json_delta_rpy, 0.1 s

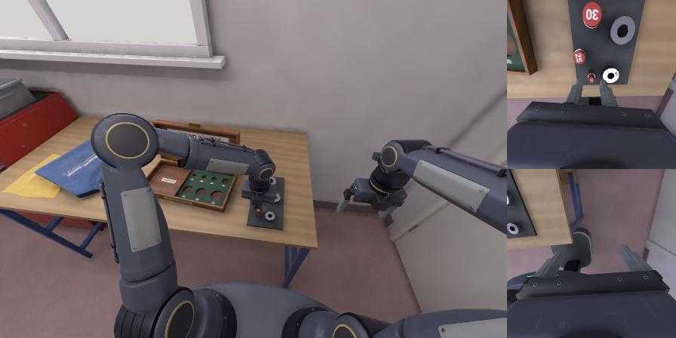R 378 -267 991, 0 0 -100, 0 -100 0, 110. L 414 43 884, 0 0 -100, -10 -99 0, 32. Base. Head 8 47. Camera 51 11 1480, 67 10 -73, 14 -99 0

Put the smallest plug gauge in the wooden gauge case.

{"left": {"position": {"x": -0.1, "y": 0.2, "z": -3.8}}}
